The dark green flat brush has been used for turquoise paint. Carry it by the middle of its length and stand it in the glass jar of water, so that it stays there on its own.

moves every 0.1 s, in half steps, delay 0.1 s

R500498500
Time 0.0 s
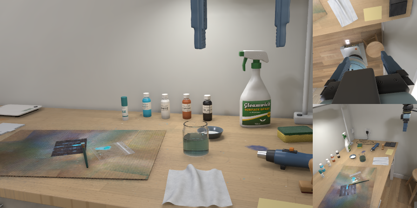C513 R529505360500600500594500467094e441406306

R492502508
R479508523
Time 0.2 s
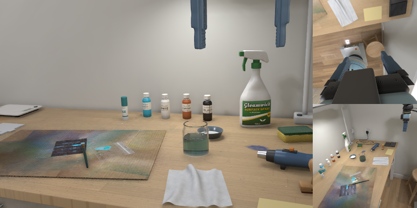C513 R529506360500600500594500467094e441406306

R463518546502498500500
R451526563502496500500
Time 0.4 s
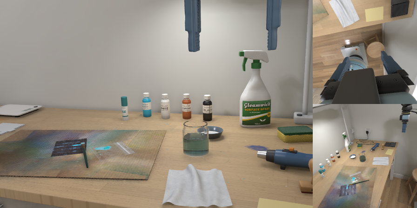C513 R525508365500600501594500467094e440406307

R443532573504494499500
R438532578506490501500
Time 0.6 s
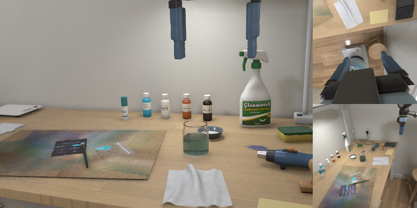C513 R521510370500600501595500469094e440406308

R436534579508488500500
R437536581508486500500
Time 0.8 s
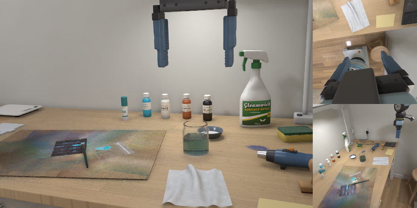C513 R515514379500600504596501472094e440406310

R436536579508484500500
R437536581510484500490
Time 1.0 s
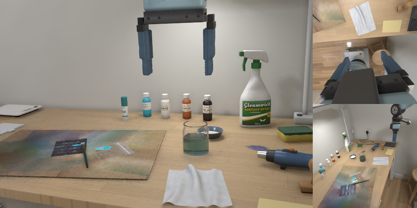C513 R508518387500600506597501477094e440407312

R436536579510484500500
R439536580510484500480
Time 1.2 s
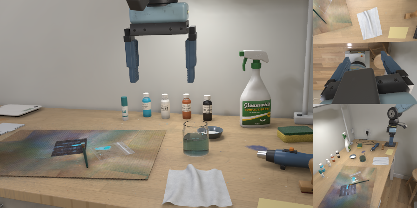C513 R501522396500600510599502483088e441407315

R438538578510484500500
R438540578511484502488
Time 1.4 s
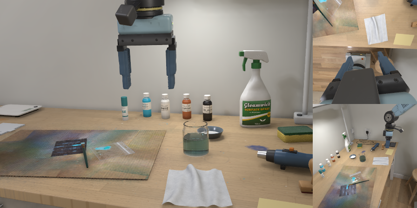C513 R495526404499599513599502489073e442408318

R436538579511484502500
R438540578510484500488
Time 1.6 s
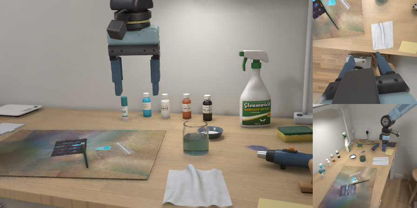C513 R489531412498599516600503495064e443410323

R438540578510484500500
R440542576510484500487
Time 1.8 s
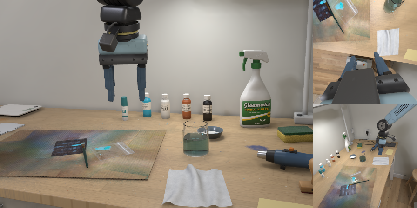C513 R481537423497598520600503502053e445413330

R440544576510484500500
R438544576510484500488
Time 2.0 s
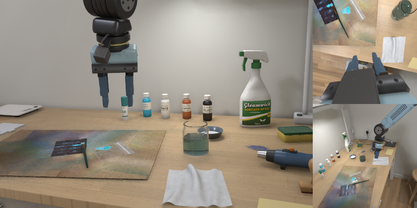C513 R476540429496597522600502507042e446414333

R440546576510484500500
R439548574510484500500
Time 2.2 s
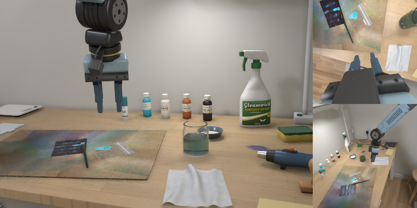C513 R470545437495597525599502513032e447417339

R441552573508484500500
R443554571508484500500
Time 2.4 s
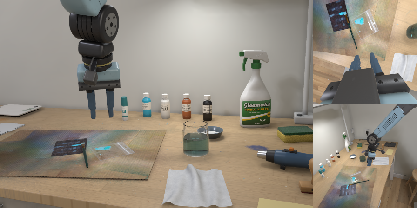C513 R463551445494596528598501518032e449420345

R444556569508486500500
R446558568508490500500
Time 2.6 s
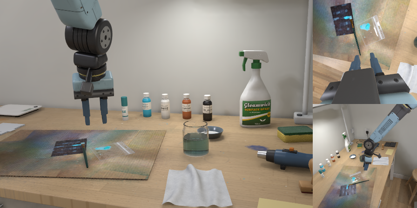C513 R458557453492595530597501524032e450425352

R449564563506494501500
R454568556
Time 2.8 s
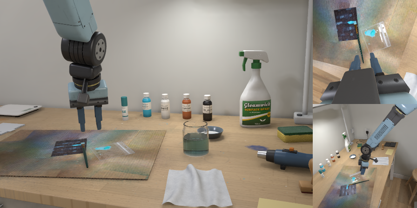C513 R452564460491594532596500527032e450430359

R463564546502498500500
R473556533
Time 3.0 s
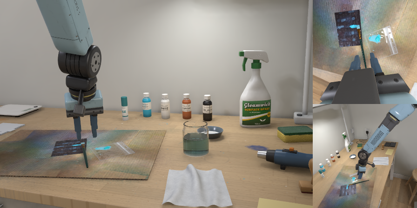C513 R447571466490594533596500528032e449435367

R484542520
R488528511
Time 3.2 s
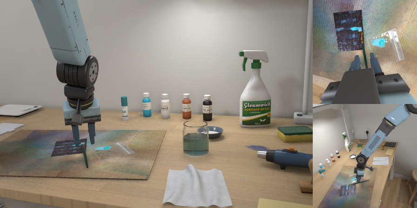C513 R445577469491594533596500529032e448440372

R495514503
hold
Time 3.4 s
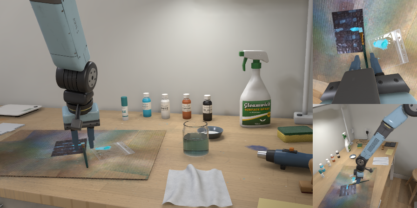C513 R444580470491594533596500528032e448442375

hold
hold
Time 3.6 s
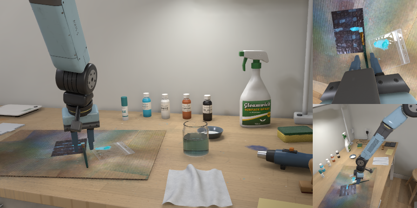C513 R444581470491594533596500528032e448443376

hold
hold
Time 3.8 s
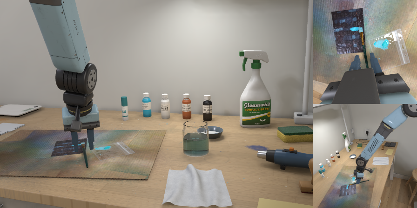C513 R444580470491594533596500528032e448443376

hold
R500494498
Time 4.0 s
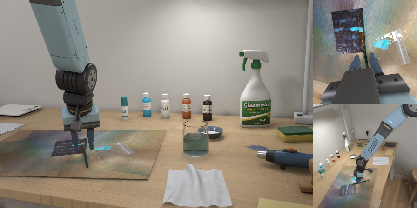C513 R444580470491594533596500528032e448443376

hold
R500494498
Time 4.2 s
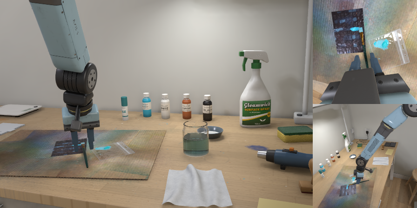C513 R444580470491594533596500528032e448443375

hold
hold
